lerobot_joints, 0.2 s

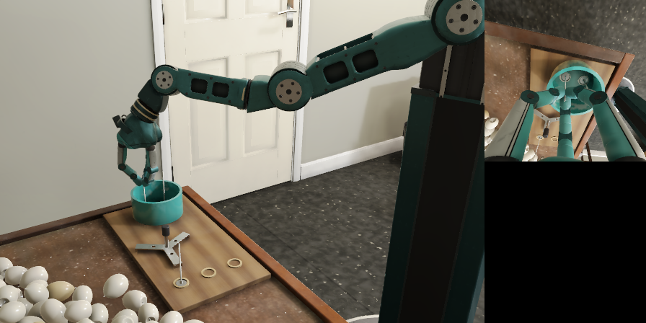R joints 61 57 40 17 -61 154, 410 -543 103, 0 0 -100, -79 62 0, 0, tips 0 -9 151, 7 4 151, -6 3 151. Torso joints 615. Camera 1100 284 624, -72 -56 -41, -62 79 0
{"j1.pos": 61.3, "j2.pos": 57.3, "j3.pos": 40.1, "j4.pos": 17.0, "j5.pos": -60.9, "j6.pos": 153.6, "grip.pos": 0, "thumb_x.pos": 0.0, "thumb_y.pos": -9.1, "thumb_z.pos": 151.2, "index_x.pos": 6.8, "index_y.pos": 3.9, "index_z.pos": 150.7, "middle_x.pos": -5.8, "middle_y.pos": 3.3, "middle_z.pos": 151.2, "t1.pos": 615.2}

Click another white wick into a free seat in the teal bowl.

{"j1.pos": 61.3, "j2.pos": 57.2, "j3.pos": 39.8, "j4.pos": 17.0, "j5.pos": -60.5, "j6.pos": 153.4, "grip.pos": 0, "thumb_x.pos": 0.0, "thumb_y.pos": -6.3, "thumb_z.pos": 150.2, "index_x.pos": 4.0, "index_y.pos": 0.5, "index_z.pos": 148.7, "middle_x.pos": -2.6, "middle_y.pos": 0.3, "middle_z.pos": 149.7, "t1.pos": 615.2}
